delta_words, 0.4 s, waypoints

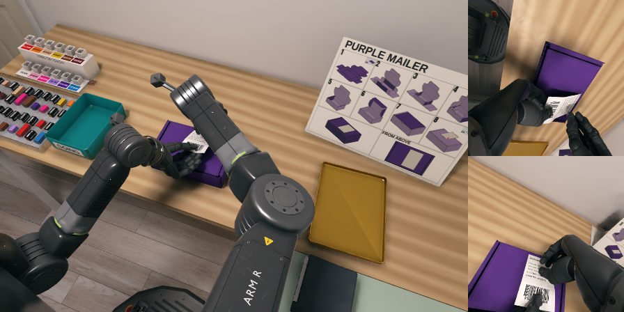R -81 630 525, -21 98 -5, 47 14 87, 5, tips 14 37 125, 21 57 125, 4 57 125, -12 58 122, -27 60 109. L -102 644 462, 73 32 61, 26 -95 19, 0, tips 15 -42 124, 21 -53 125, 4 -51 125, -12 -47 122, -28 -49 110. Base. Camera 754, 1 83 56, 100 -2 0

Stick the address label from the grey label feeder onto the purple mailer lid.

R left 8 down 32 away 4 tipaway 0 open 1t500500500i500500500m500500500r500500500l500500500 L down 2 near 1 tipaway 0t499484494i500509496m501507496r500500500l500499500 B500500500
